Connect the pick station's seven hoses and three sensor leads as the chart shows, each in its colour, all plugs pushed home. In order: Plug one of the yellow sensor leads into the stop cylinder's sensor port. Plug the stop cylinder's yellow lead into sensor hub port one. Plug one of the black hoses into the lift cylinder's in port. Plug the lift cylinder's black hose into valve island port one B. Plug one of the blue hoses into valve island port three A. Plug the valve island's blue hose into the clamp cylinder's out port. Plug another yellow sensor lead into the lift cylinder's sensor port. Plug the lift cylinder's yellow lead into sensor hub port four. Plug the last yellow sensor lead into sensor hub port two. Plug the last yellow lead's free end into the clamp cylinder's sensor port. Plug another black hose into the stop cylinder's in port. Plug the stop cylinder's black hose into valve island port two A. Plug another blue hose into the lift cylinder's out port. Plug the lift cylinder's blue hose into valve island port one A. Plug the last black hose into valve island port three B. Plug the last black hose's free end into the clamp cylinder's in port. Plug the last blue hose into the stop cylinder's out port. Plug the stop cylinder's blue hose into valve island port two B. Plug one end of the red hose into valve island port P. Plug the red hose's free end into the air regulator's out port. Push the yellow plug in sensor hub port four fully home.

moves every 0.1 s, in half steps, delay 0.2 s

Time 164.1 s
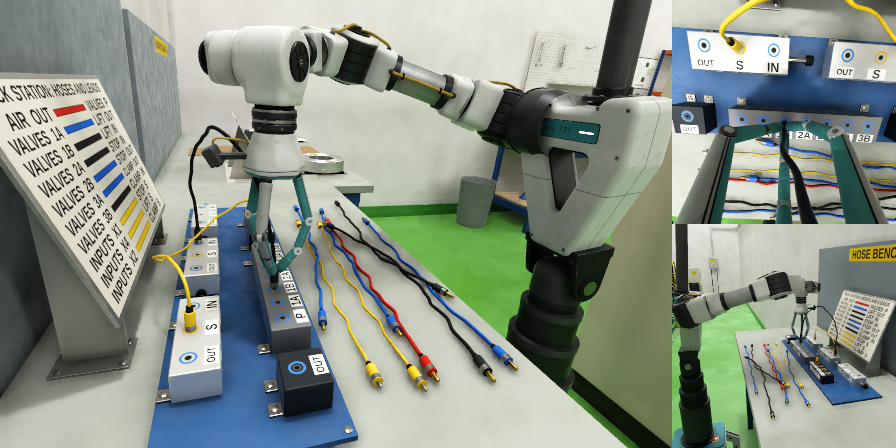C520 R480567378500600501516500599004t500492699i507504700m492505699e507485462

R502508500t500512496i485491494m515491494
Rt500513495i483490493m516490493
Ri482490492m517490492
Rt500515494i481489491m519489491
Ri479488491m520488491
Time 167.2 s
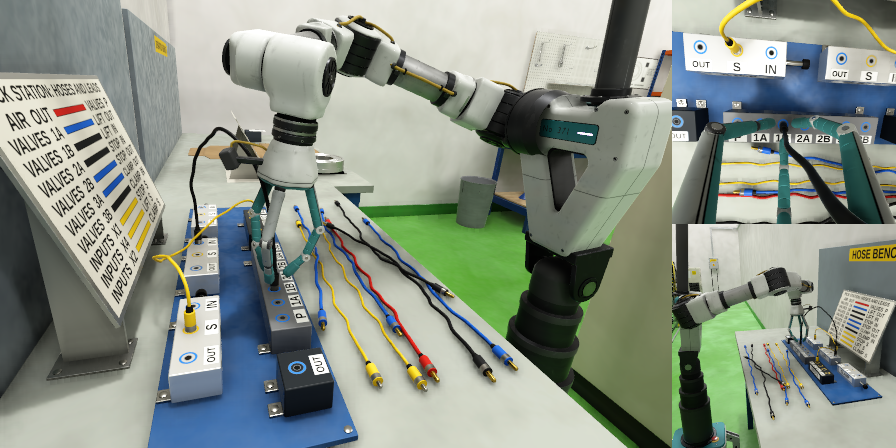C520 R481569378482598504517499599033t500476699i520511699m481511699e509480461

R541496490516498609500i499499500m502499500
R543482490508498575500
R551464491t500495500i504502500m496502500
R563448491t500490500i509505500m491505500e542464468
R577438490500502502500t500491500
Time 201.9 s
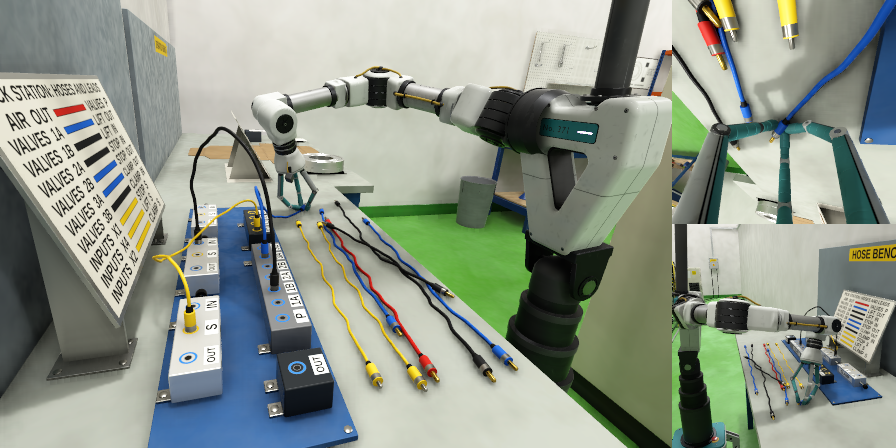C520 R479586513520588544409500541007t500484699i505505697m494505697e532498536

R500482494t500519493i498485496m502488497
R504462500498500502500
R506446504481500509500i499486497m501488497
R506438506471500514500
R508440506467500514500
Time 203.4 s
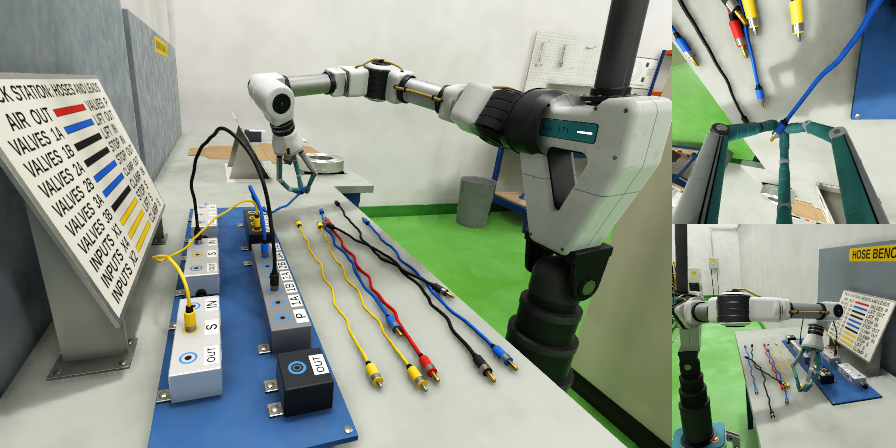C520 R478572512520588544409500541007t500484699i505505697m494504697e533493536

R466344454469498512500i489477490m511480492e508456492
R461348446465496514500m510480492
R455356440459494516500
R444378427449494519500i491477491m509480493
R433398414441494523500
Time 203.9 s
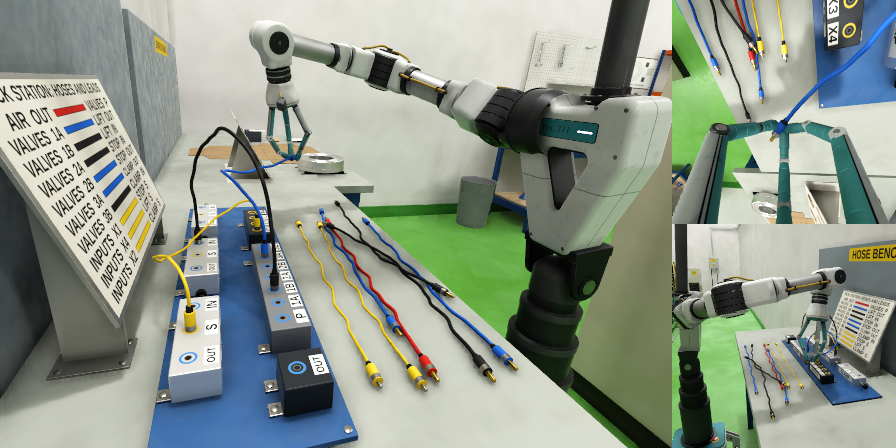C520 R471545503511596526408500539006t500484699i505504697m495504696e535486536

R423416406435494525500
R417428399430494526500t500531487m508479493
R414444395426492528500
R412464393424492528500e486540501
R410484391422492528500
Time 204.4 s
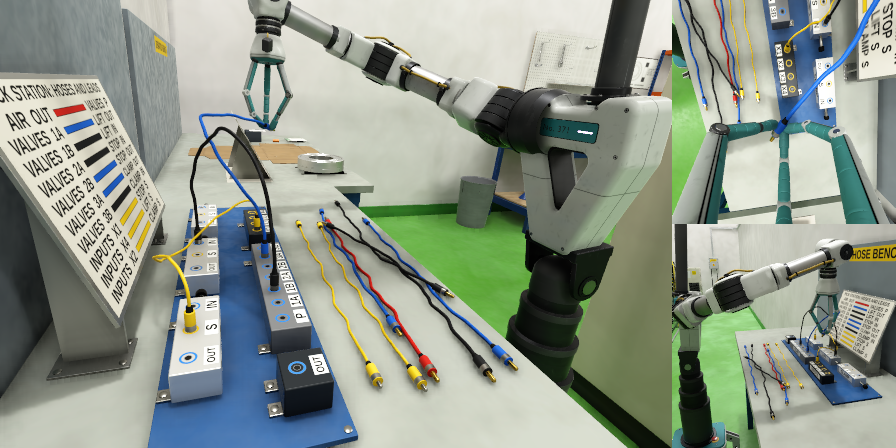C520 R456525484496599487406501535006t500483699i505504697m495503697e533483532

R408504389422494526500
R414536395425494524500
R425572410433494520500
R443612435447496517500
R464642458461498512500e503596516
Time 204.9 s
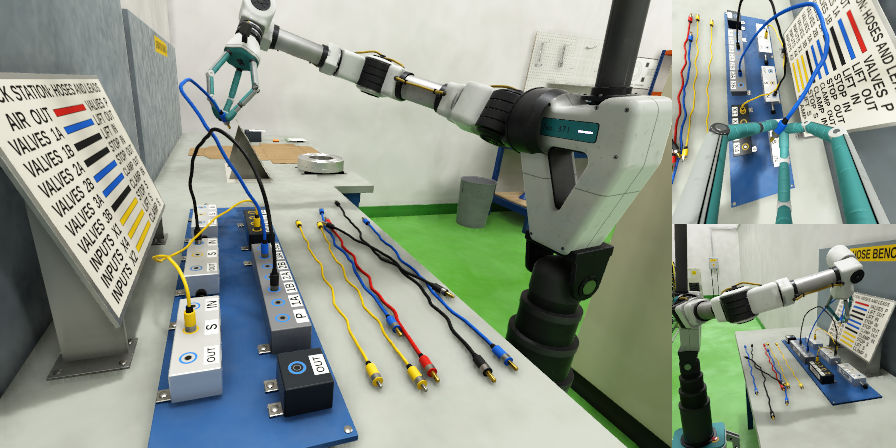C520 R438520461483581443404501529006t500483699i505504697m495503697e529493532

R479660473472500508500
R487664479478500507500
R493650486484500505500
R496630492
R500598496e500564492
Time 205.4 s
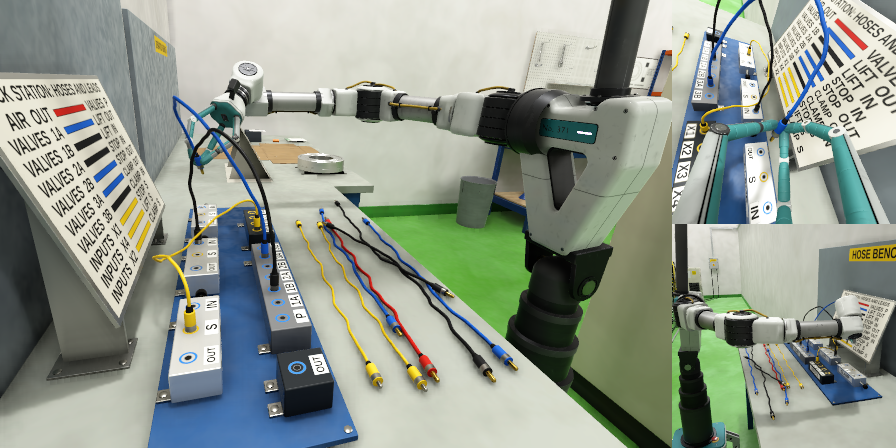C520 R427546448478556420404500526006t500483699i505504697m495503697e529512534

R504570498t500532486i491478492e502558492
R504540498
hold
hold
hold
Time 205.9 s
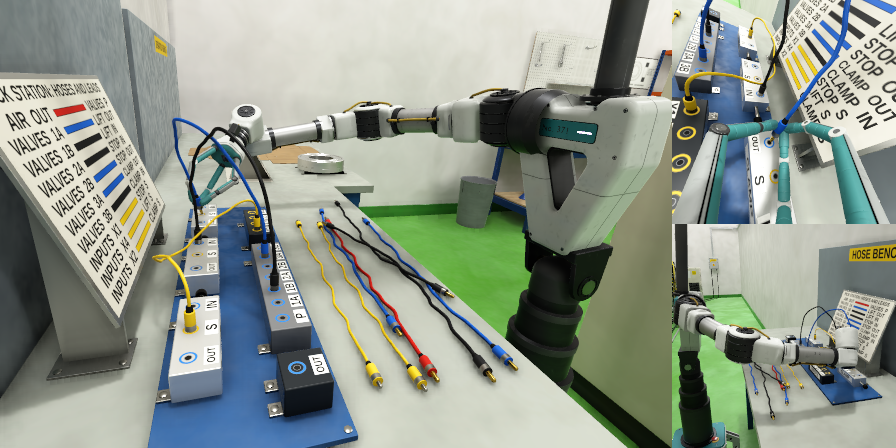C520 R426566447478552418404500526006t500484698i505504697m495503697e529524534

R502498498
hold
R502500496500500502500
R502504494e500520494
R502508492500500504500e500530492
R502510492500500504500e500534492
R502508494500500504500e498528492
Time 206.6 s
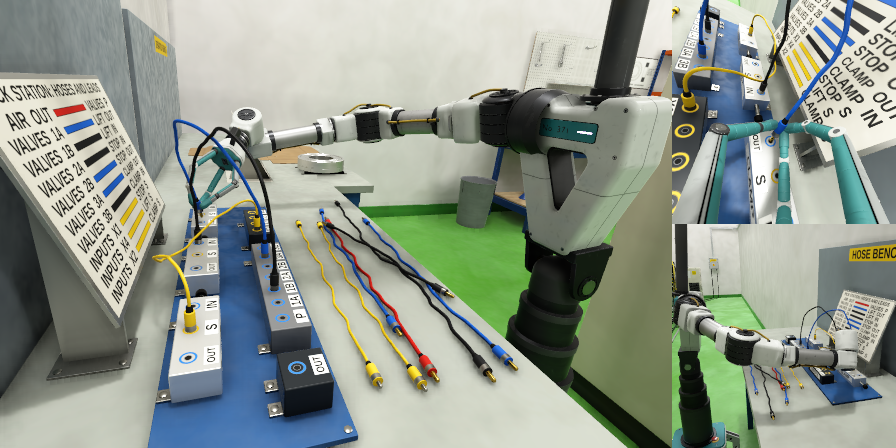C520 R426567447477552418404499526006t500484698i505504697m495503697e529525533

R502504496
hold
hold
hold
hold
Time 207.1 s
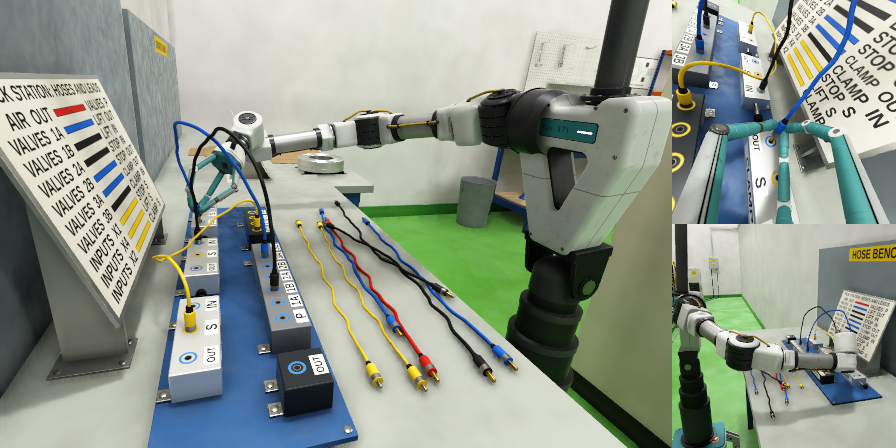C520 R426569446476551418404498526006t500484698i505504697m495503697e530529533

R502498500
R502500498
R500502498500498502500
R500504496
hold
R502500496500500500500e496514492
R502500498
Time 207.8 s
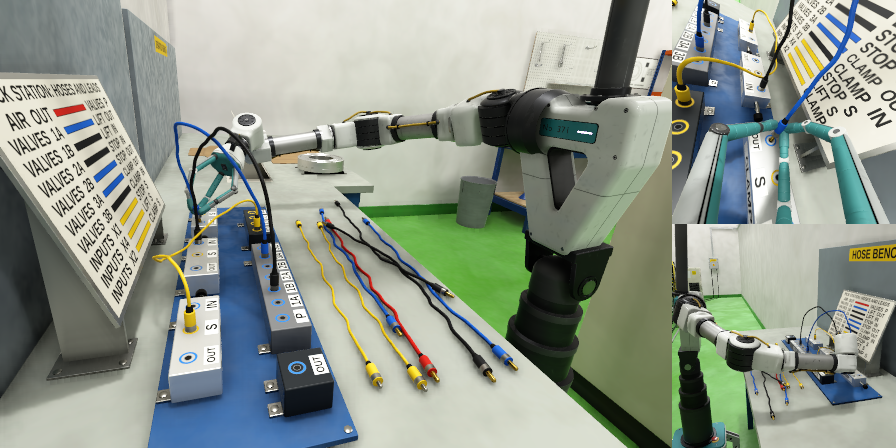C520 R425570446476551417403497526006t500484698i505504697m495503697e529530532

R504502500
R504504500
R504504502
hold
hold
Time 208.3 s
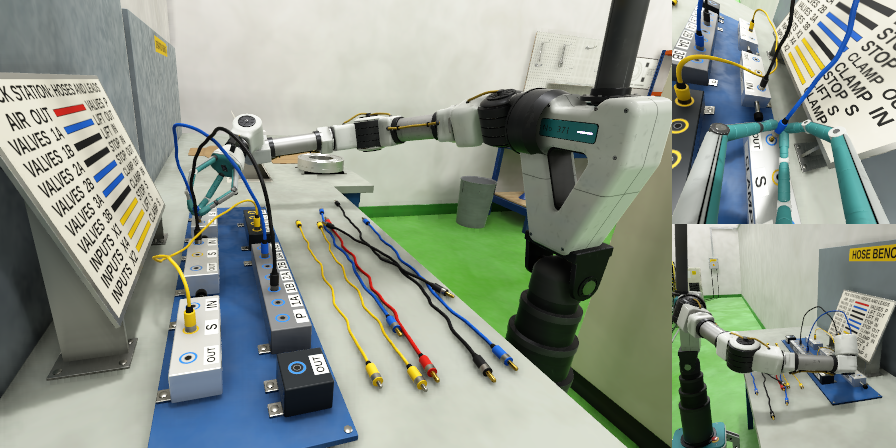C520 R425570446476551417403497526006t500483698i505504697m495503697e529531532

hold
hold
R504502504
R506502508t500530488i493480493m505482495e502512498
R505502510t500527489i495482494m503484495e504514498
R505502512t500525490i496483495m502485496e504514498
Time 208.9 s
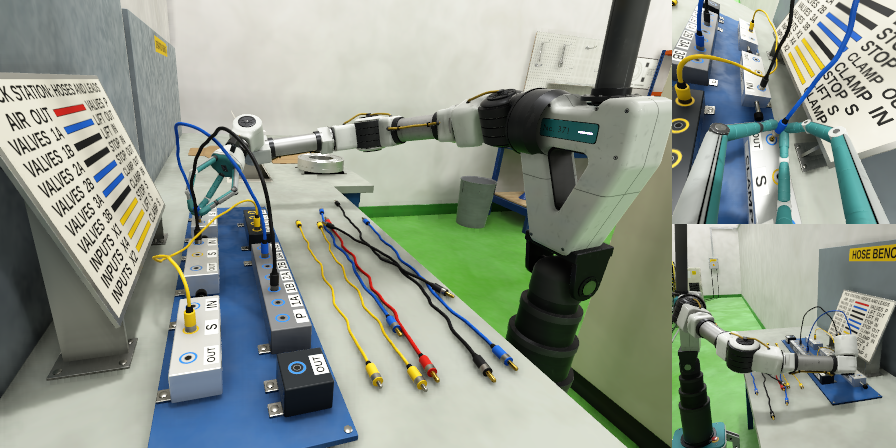C520 R426570446476551417403497526006t500483698i505504697m495503697e529531532

R505504510t500524491i497484496m502486497
R504504506t500523492i497485496m501486497
R504504504i498485496m501487497
Rt500522492i498486496
hold
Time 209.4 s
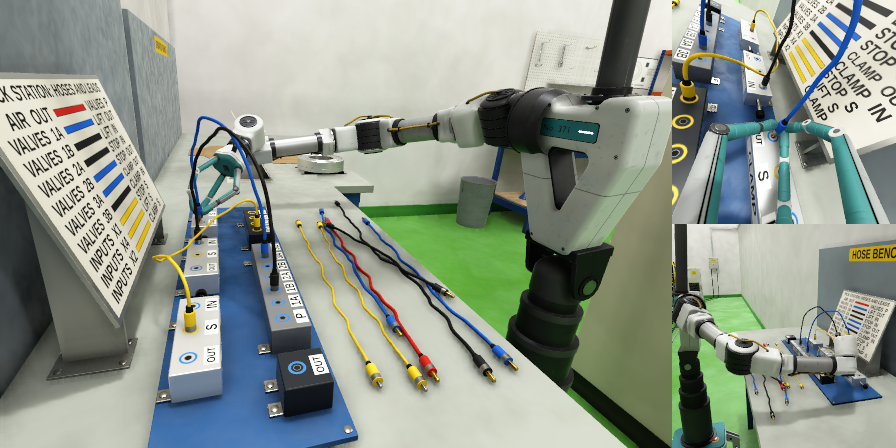C520 R426570448476551417403497526007t500483698i506504697m495504697e530533532

Rm500488497
hold
Rt500521493i498486497
hold
Rt500530488i492482494m506484494
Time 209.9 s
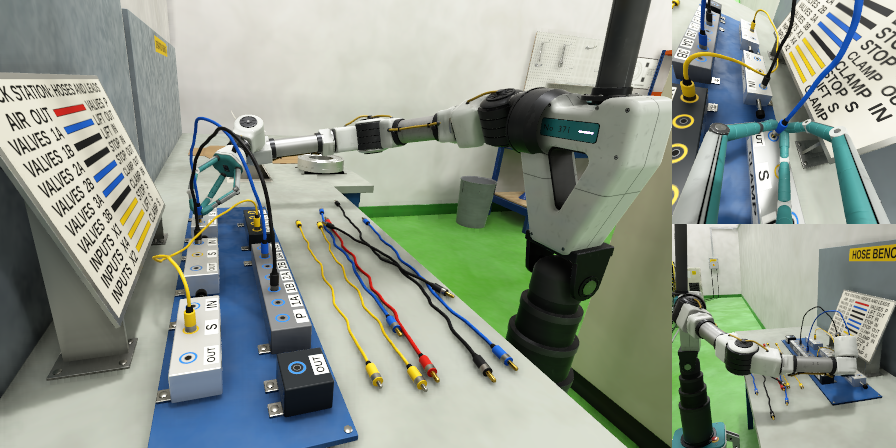C520 R426571448476551417403497526007t500483698i506504697m495504697e530533532

R502504502506500498500t500535485i486479490m512480491
R502506504512500499500t500531487i486478490m512480490
R502506504514500497500i487478490m511479490
R504508504516502497500m510479491
R504510504516502495500i488478490
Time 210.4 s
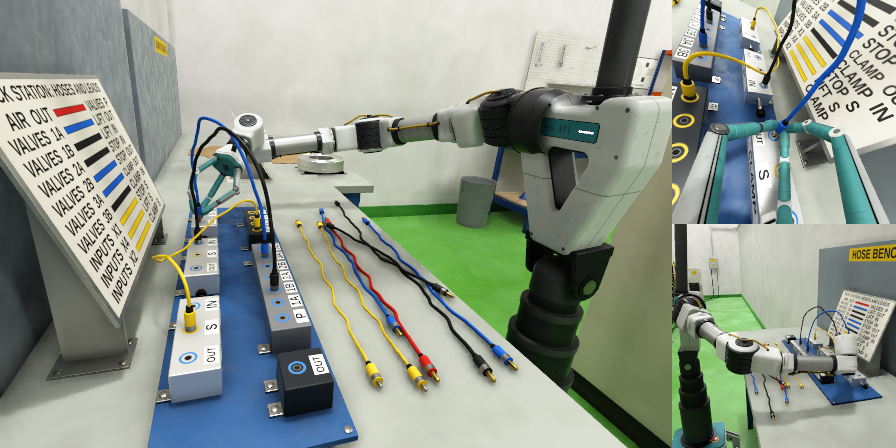C520 R426571448477553418403497526006t500484698i505504697m495504697e530533532

R504512504516500497500i489478491m509479491
hold
Ri490477491m507479492
hold
hold
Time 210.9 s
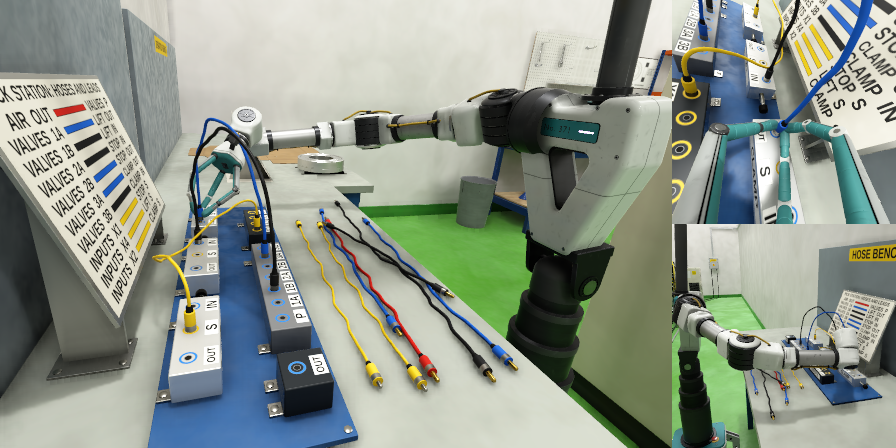C520 R426572448478560423403497526006t500484698i505504697m496504697e528530531

hold
R502504502t500530488i488481492m508482493
R502502502t500515495i495491497m504492497
R504496500504500498500t500499500i500499500m500499500
R506484496518500493500t500499500i501500500m499500500
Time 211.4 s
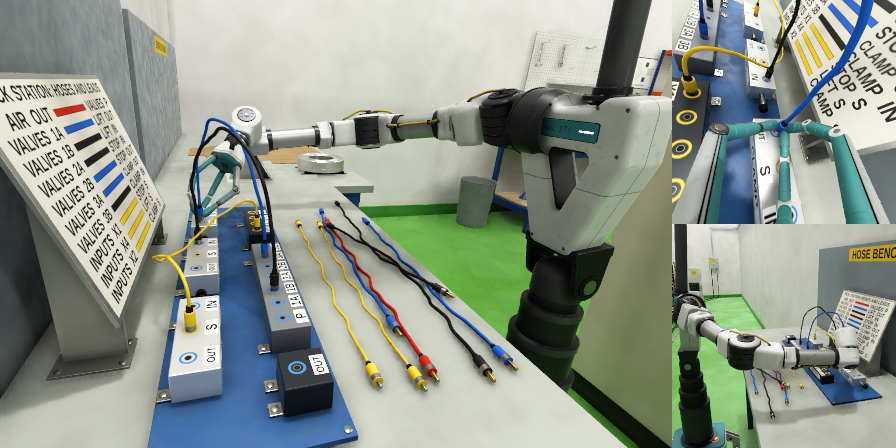C520 R426572448478560423403497526006t500484698i505504697m496504697e528530531

R507472488535500488500m499501500
R507460478555500483500
R507456474569502480500
R505462474581502478500
R503472476585502479500i500497499m501498499
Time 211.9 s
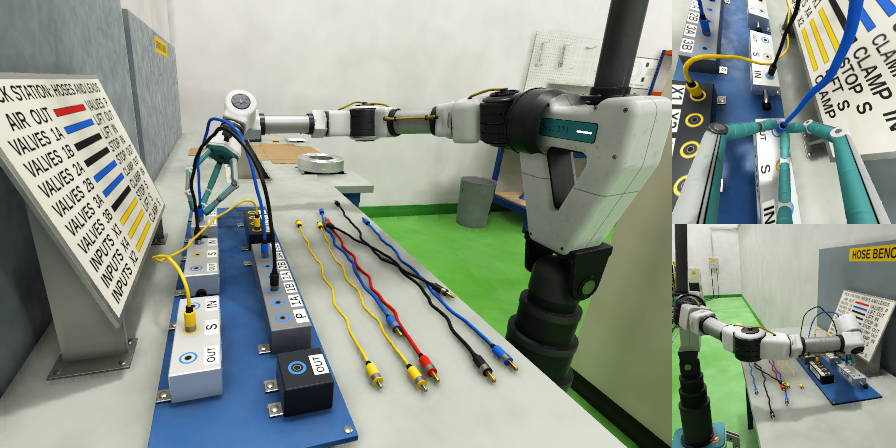C520 R427570448483575436403499525011t500482698i507506697m494505697e524524528

R501480478581502480500t500502500m502497499
R499486482573502482500t500503500m503496498
R501488486559500485500t500503500m504495498
R503492488547500488500
R504494492530500494500m503496499
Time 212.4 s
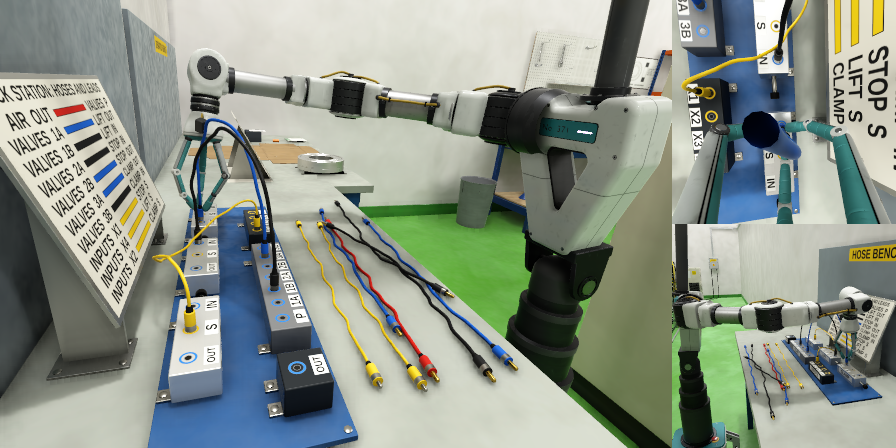C520 R427568447496598483403500526009t500485698i507504697m493506697e510506505

hold
Ri499500500
hold
hold
Rm502498499
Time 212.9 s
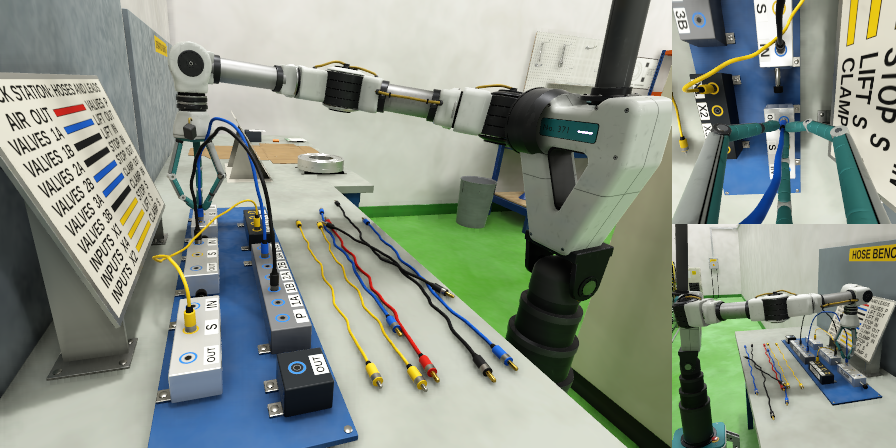C520 R427567447500600500403500526007t500486698i507505697m495504697e506501491

hold
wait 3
R508498496
R510498497t500500501i505502502m496501502
Rt500502501m495502502
R506498498500500498500t500503501i504502502
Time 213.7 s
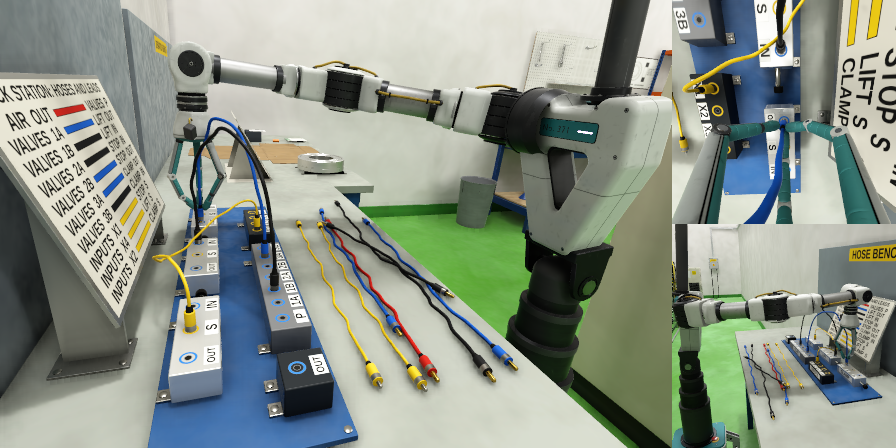C520 R428567447500600500403500526007t500486698i507505697m495504697e506501491

Rt500504500
Rt500505500m498500500
Rt500505500m499500501
Rt500500499i499499500
Rt500505498i491494497m509495497
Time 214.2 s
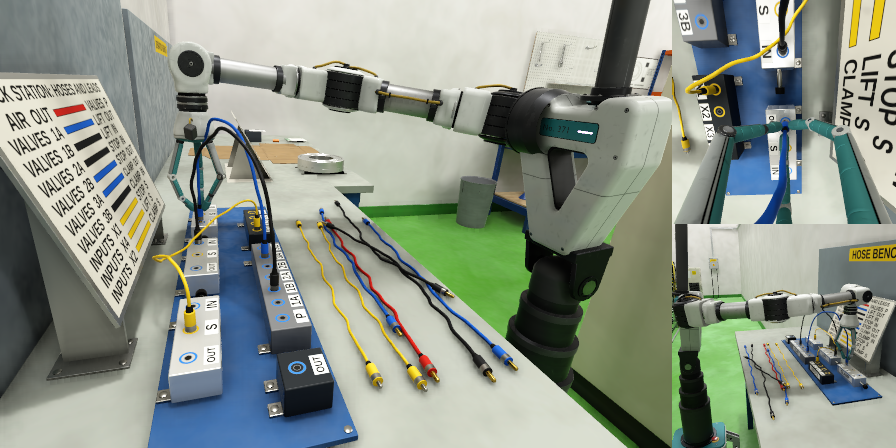C520 R428567447501600500403501526011t500491699i512507699m489507699e506501491

hold
Rt500505499i492496497
R500498498
R500502500t500504498i492496497m508496497
R500506500
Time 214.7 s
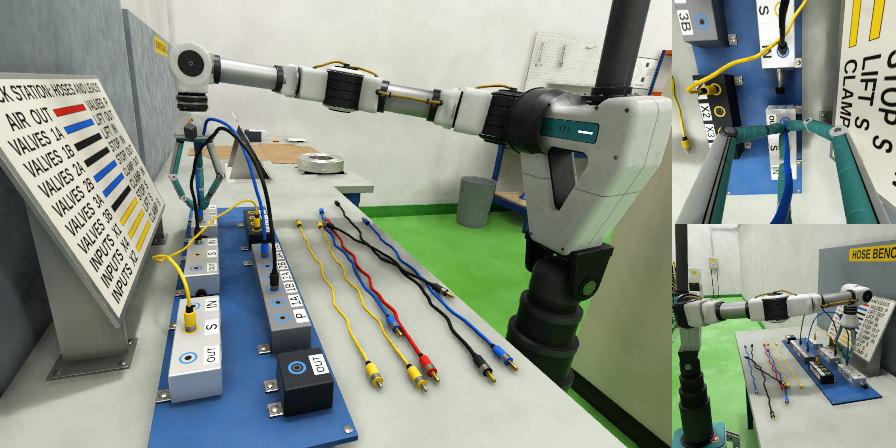C520 R428567447501600500403501526005t500494698i509505699m491505699e506501491

R502508498
hold
hold
hold
R504506500
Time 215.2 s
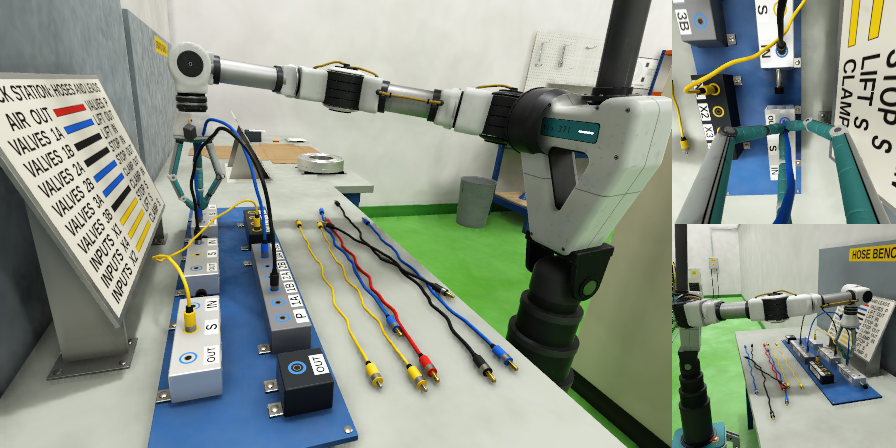C520 R428568447500600500403500526004t500494698i509504698m492504698e506502490

R506506500
R506508500
R506512500
R504514500
R504518500
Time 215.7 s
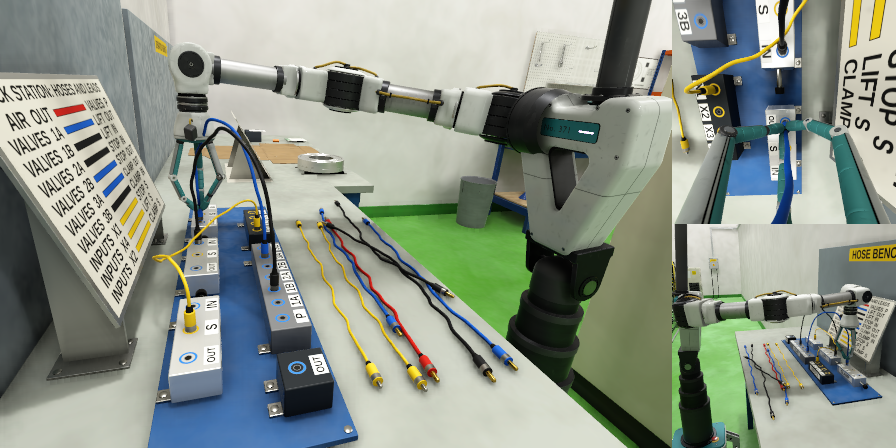C520 R428568447500600500403500526004t500494698i509504698m492504698e506502490

R502520500
R502522500
R502524500
R502526500
hold
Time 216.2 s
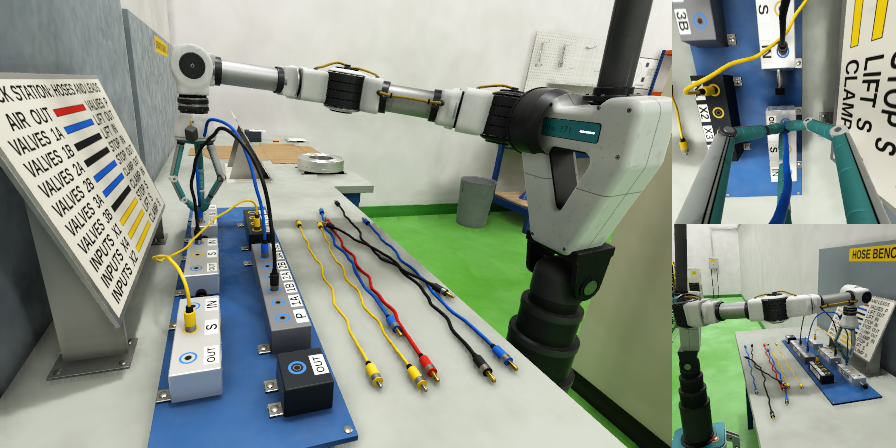C520 R428568446500600500403500526004t500494698i509504698m492504697e506502491

hold
hold
R502510500i493497499m507497499
R502504502498500500500t500499500i497500500m503500500
R504500506478500505500t500490501i505504501m495504501
R507500514453500512500t500484502i510507502m489507502
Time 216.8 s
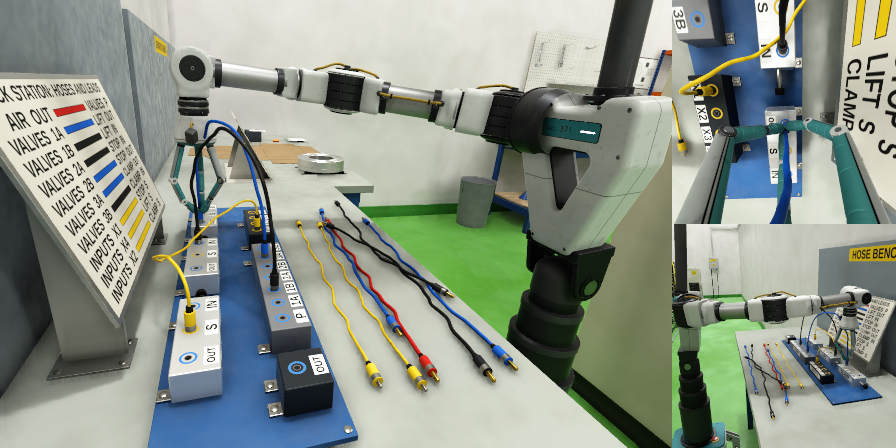C520 R428569447500600500403500526004t500494698i509504698m491504697e506503491

R511500525423500520500t500486502i512508502m489508502
R514494533399500525500i507505501m492505501
R514490537386502528500t500498500i502502500m498502500
R512490539386502528500e610616652
R510480543415504523500i500499500
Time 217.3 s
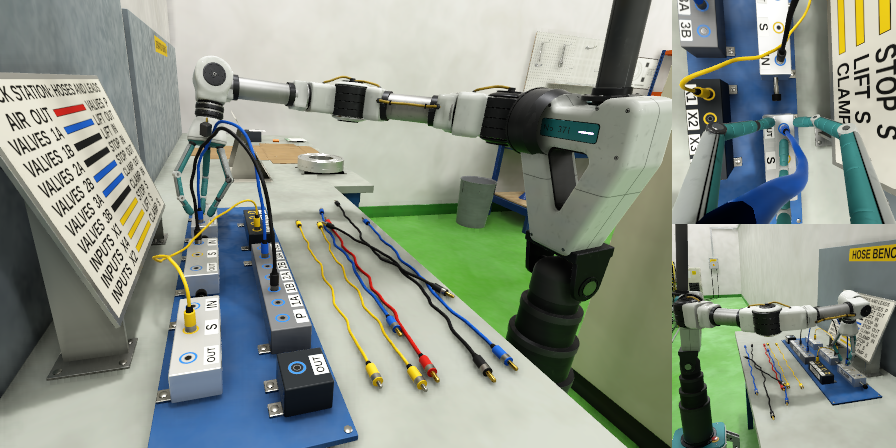C520 R429570447492594467403501525034t500477700i520512700m479512700e514511513

R509468549447504515500t500498500i501500500m499500500
R513450557t500493500i506503500m494503500
R520440567t500490500i510506500m491505500
R524430579504500500500t500492500i508504500
R527418590514500497500i503502500
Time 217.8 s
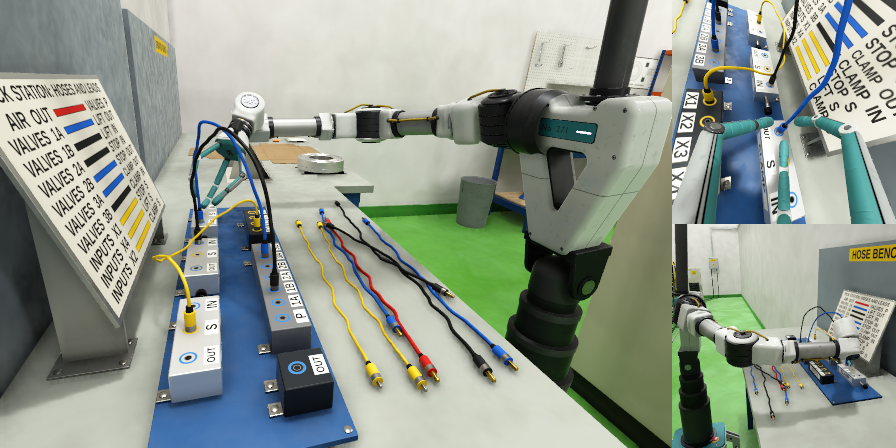C520 R429565452480563425403501526036t500475700i521512700m479512699e530525535

R527406594528498494500
R529396594543500488500t500502500i498499500m501499500
R529394566541506488500t500508500i493496500m507496500
R527400525529514490500t500512500i489494500m510494500
R535400478516530493500t500512500i489494500m510494500
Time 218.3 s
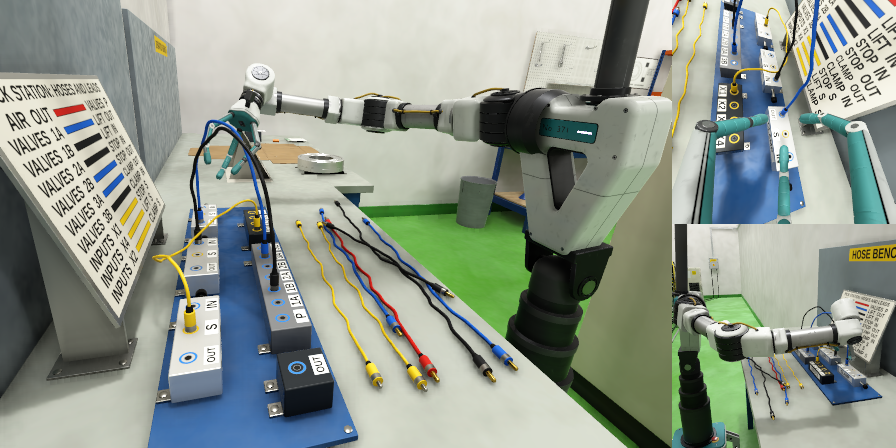C520 R435549471482571432403500526055t500466700i529517700m470517699e534517539

R547400442512546495500t500504499i495497499m505497499
R563416415512564495500t500515495i481489493m519489493e523460519
R574444398512576493500t500502500i499499500m503499500e517462513
R576472388511582491500t500508498i490494497m509495497
R576488384509584488500t500494502i508504503m493504503
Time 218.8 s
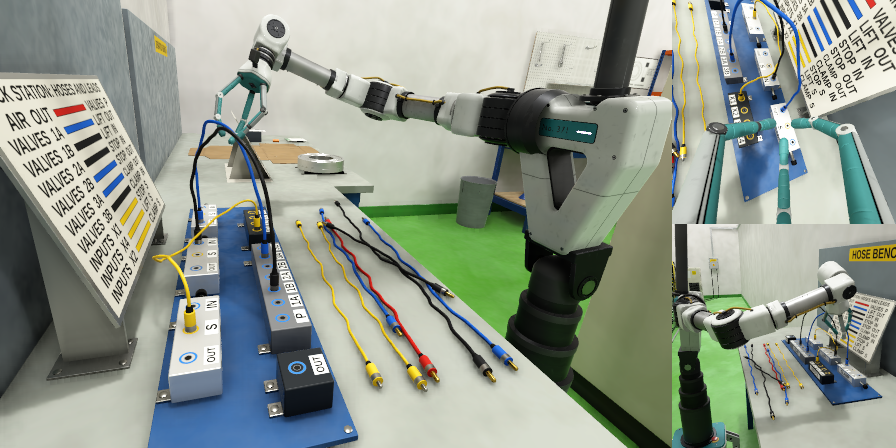C520 R441530469473581448412501547018t500483698i513507698m487508697e535507541

R574492382507586488500
R574494382507586486500t500495502m493504503
R572492384505586486500t500499501
R570494384505586486500
R568494384503586486500e429436370
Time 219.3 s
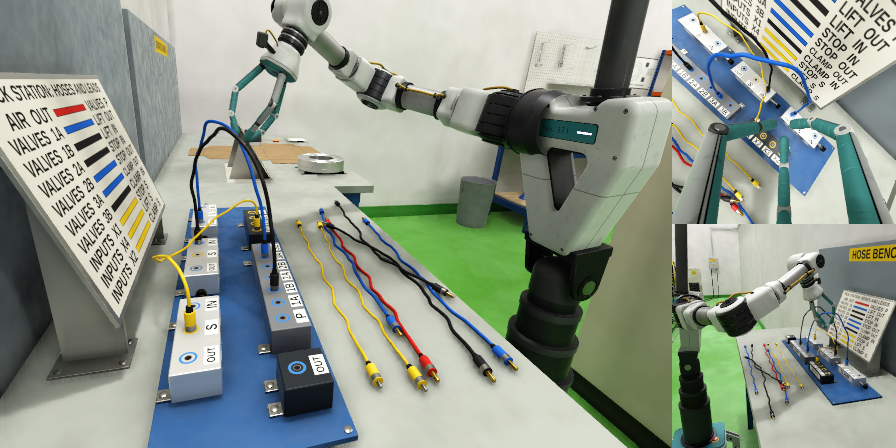C520 R455527448457587475451501587022t500482699i515508699m485509699e530498534

R566494383501586486500
R566494385499586486500e450426351
R564494387499586484500e470412354
R564496389497584484500e488404357
R562494391495584486500e505400364
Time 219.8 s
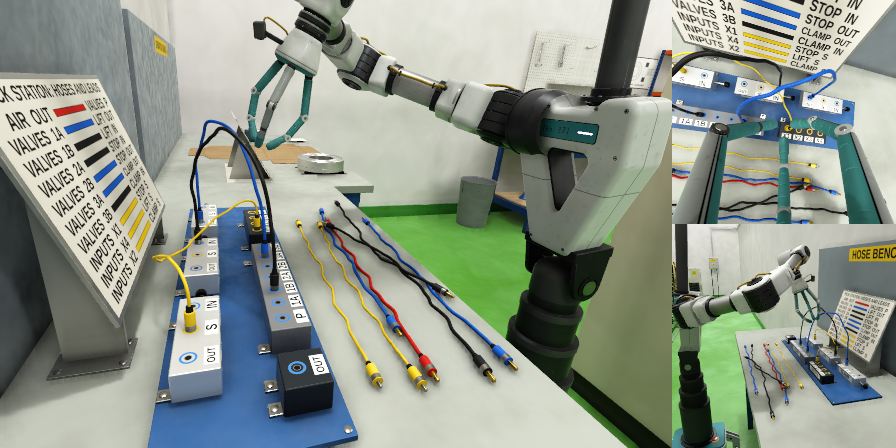C520 R468527426460592501508502600023t500482700i516509699m484509699e515485508

R562496393493584488500e511416366
R560500393493584490500e515434373
R558516395491584489500e506468380
R560538395489584489500e498498392
R560564397486584491500
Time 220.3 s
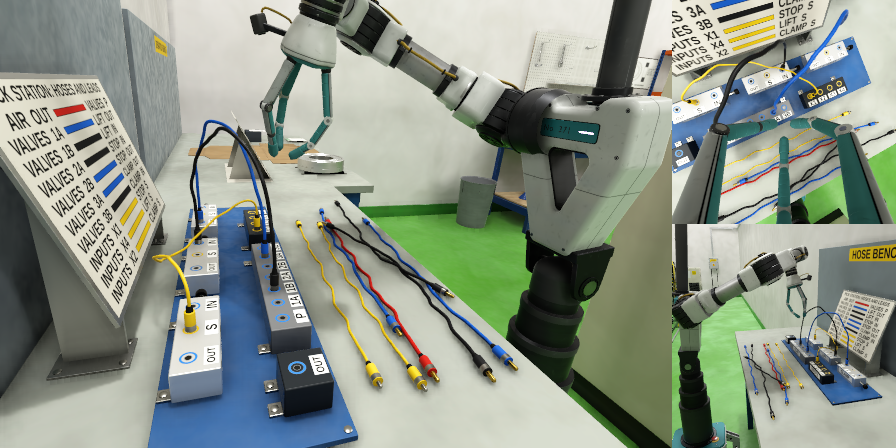C520 R480527405476595518562501578023t500482700i516509699m484509699e515467479

R560584399486584493500
R562592399484584493500
R561592401484582495500
R563588401484582497500
R565584403484582499500
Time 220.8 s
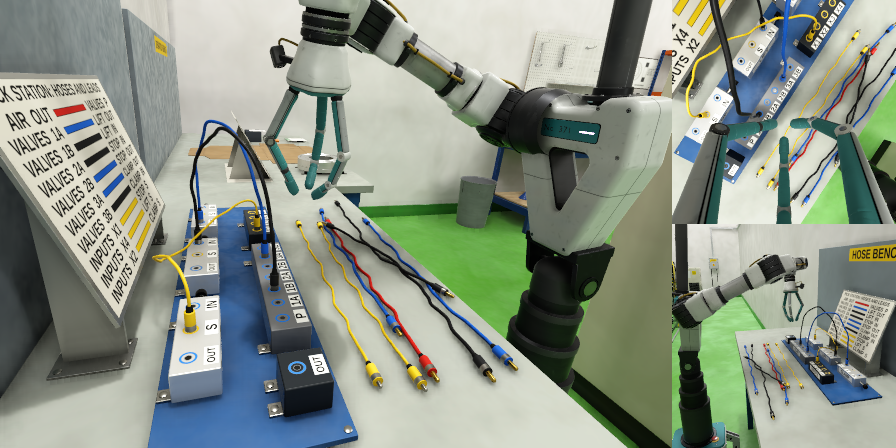C520 R493540385493598519595501531023t500482700i516509699m484509699e513470459

R567580403484582501500
R567578403484582503500
R567578403484582503500
R567580403484582505500
R561582417486570505500
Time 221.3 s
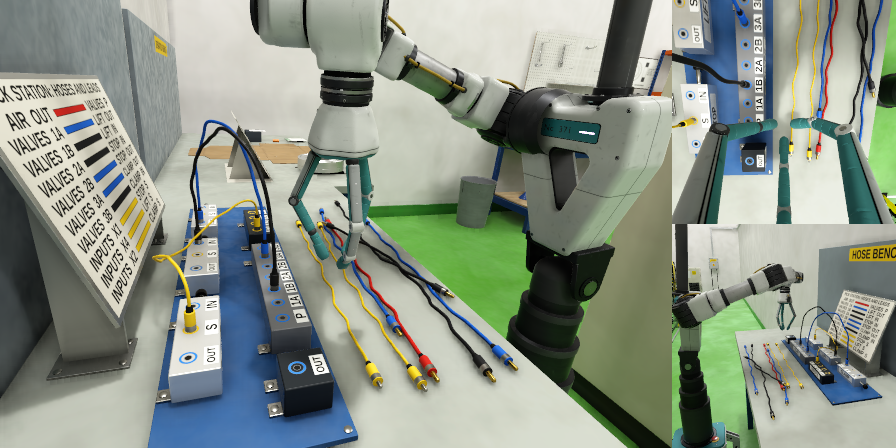C520 R505557365502599510597501475023t500482700i516509699m484509699e512478446

R548582434490556505500
R532574460492536504500
R519564477496520502500
R511542491
R506522496
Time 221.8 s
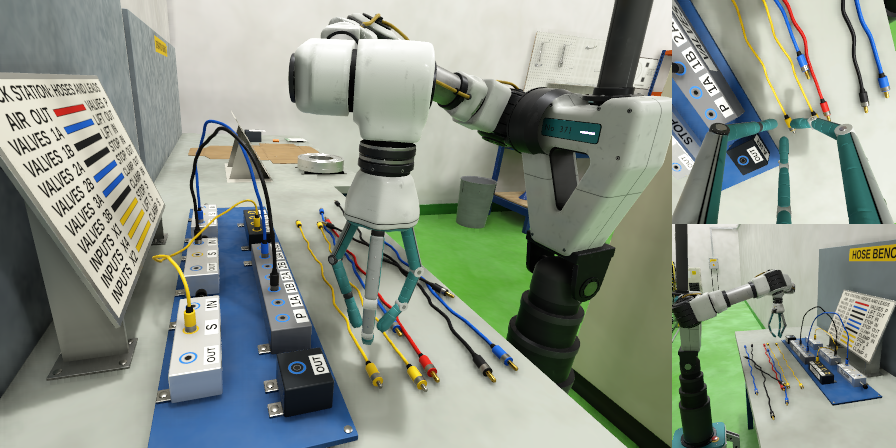C520 R516574348501600501576500435023t500482700i516509699m484509699e513484435

hold
hold
hold
hold
hold
R500498500
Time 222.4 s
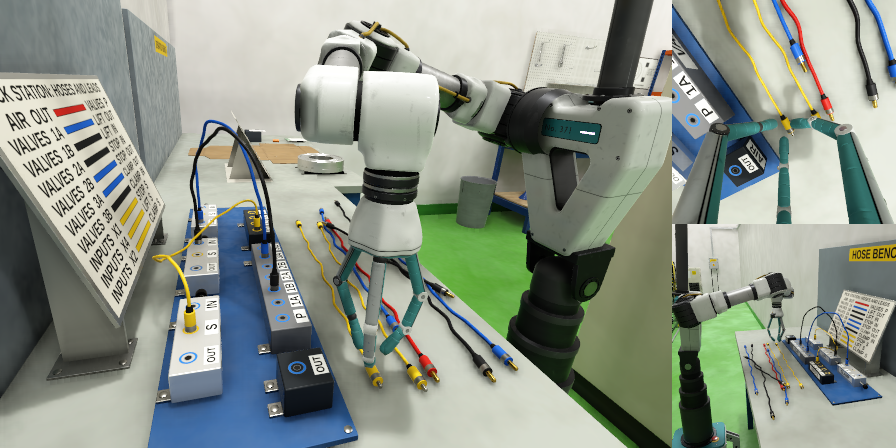C520 R517579347500600500573500432023t500482700i516509699m484509699e513487434

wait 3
R502508498500502500500
R502518498
R502528498500502502500
R502532498
R502530498
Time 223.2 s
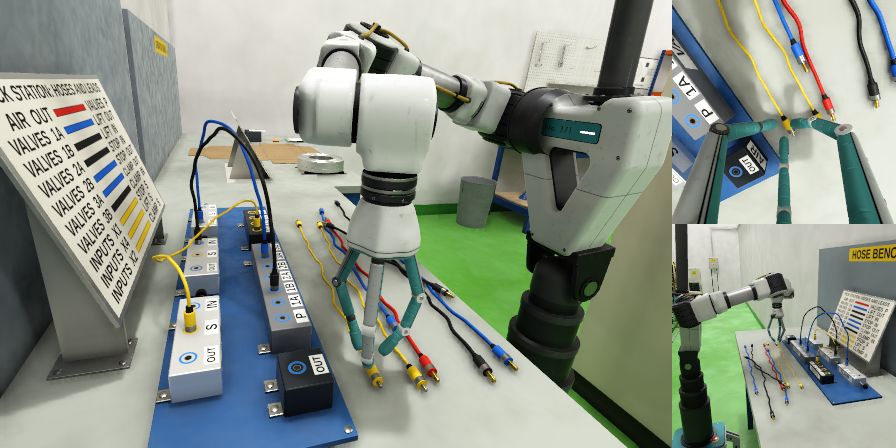C520 R516580347501600500573500431023t500482700i516509699m484509699e513488434

R502526498
R502520498
R502514500
R502508500
R502504500
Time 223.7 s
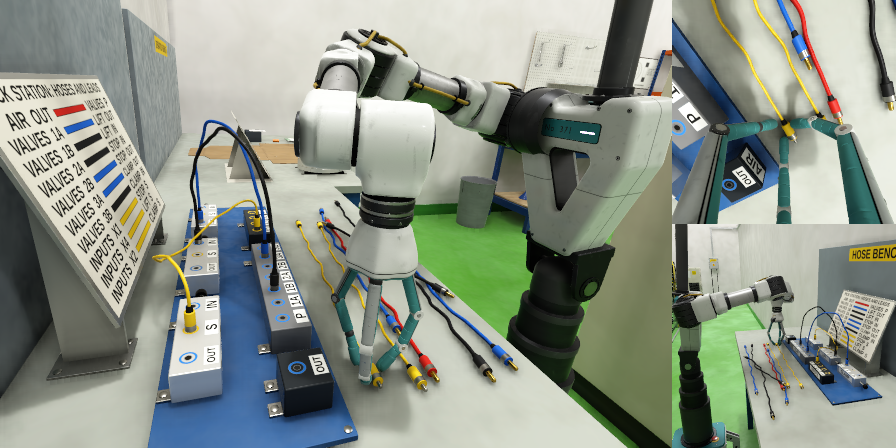C520 R516586347500600500573500431023t500482700i516509699m484509699e512490433

Ri500501500
hold
hold
Rt500505500i496498500m504498500
hold
Rt500505500m504498500
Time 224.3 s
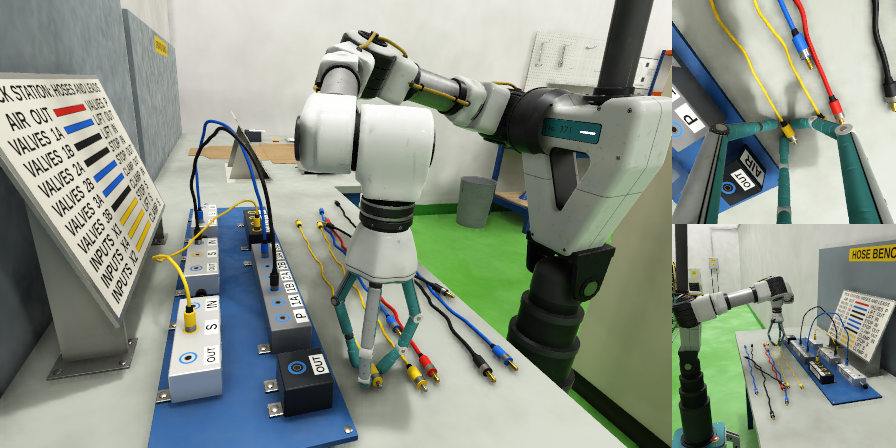C520 R516587347500600500573500431023t500482699i516509699m484509699e512491433

Rt500505500i501501500m499500500
Rt500505500m499500500
Rt500505498i492496497m507495497
Rt500509496i483490494m516491494
Rt500513494i477486491m521489492
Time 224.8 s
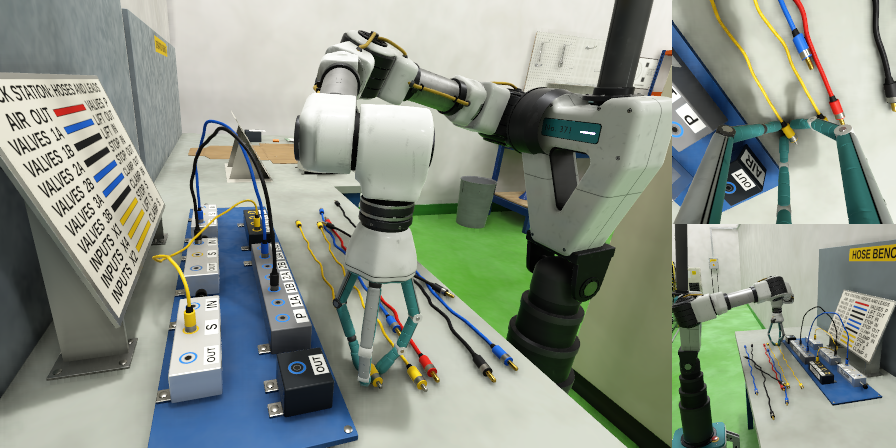C520 R516587347500600500572500431016t500489700i515509699m486508699e512491433

R502500500492500498500i478486491m516495494
R500500504476500493500i480487492m512500496
R499500510463500488500i481486492m513501497
R497500514453500485500m513502496
R497500514451500485500i481485492m514502496
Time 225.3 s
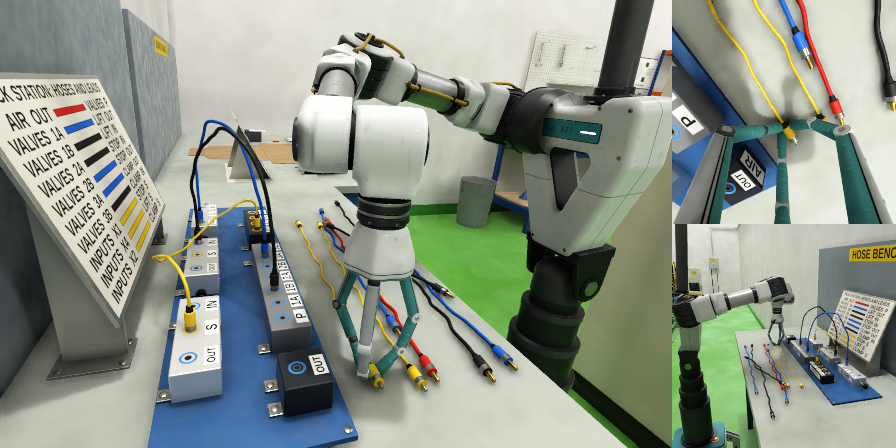C520 R516587347502600494572495431007t500492697i513508698m493501696e511491436

R499500512449500485500
R499502512449500485500
R499502512449500483500
R499504510449500483500t501509497i480484491m514502496
R499504510449500483500
